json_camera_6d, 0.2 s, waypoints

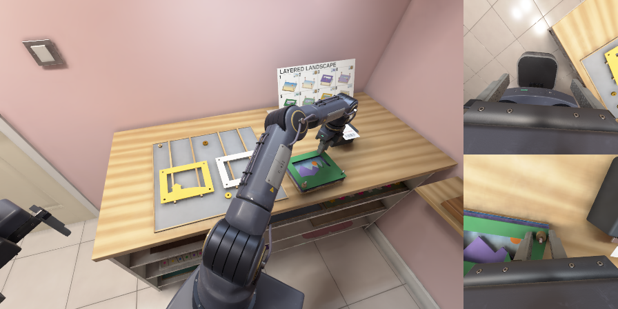R 395 -24 880, 0 67 74, 83 -41 38, 28. L -362 192 367, 0 67 74, 43 -67 61, 110. Base. Head -64 48. Camera 692, 0 -67 -74
{"right": {"position": [0.395, -0.024, 0.880], "rotation": [-0.561, -0.612, 0.557, 0.828, -0.415, 0.378], "gripper": 0.028}, "left": {"position": [-0.362, 0.192, 0.367], "rotation": [-0.903, -0.318, 0.290, 0.431, -0.668, 0.607], "gripper": 0.110}, "base": [0.000, 0.000, 0.000], "head": [-1.126, 0.833]}

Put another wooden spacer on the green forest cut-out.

{"right": {"position": [0.395, -0.039, 0.864], "rotation": [-0.561, -0.613, 0.557, 0.828, -0.416, 0.376], "gripper": 0.028}, "left": {"position": [-0.362, 0.192, 0.367], "rotation": [-0.903, -0.319, 0.289, 0.431, -0.668, 0.607], "gripper": 0.110}, "base": [0.000, 0.000, 0.000], "head": [-1.123, 0.834]}
